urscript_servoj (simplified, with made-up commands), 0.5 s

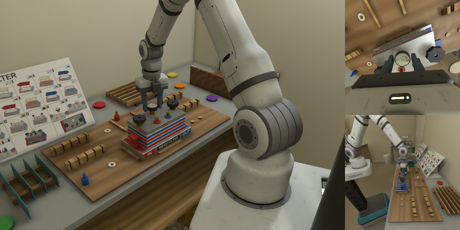R joints 38 38 104 0 37 3, 484 -327 155, 1 0 -100, -66 -75 0, 49. Torso joints 589. Base. Camera 55 580 703, 31 -81 -50, -93 -36 1
servoj([0.6599, 0.6719, 1.8142, 0.0061, 0.6511, 0.0600])
rq_move(142)
set_torso([0.589])
set_base([0.000, 0.000, 0.0000])

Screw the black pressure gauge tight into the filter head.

servoj([0.6596, 0.6710, 1.8144, 0.0048, 0.6537, -1.0329])
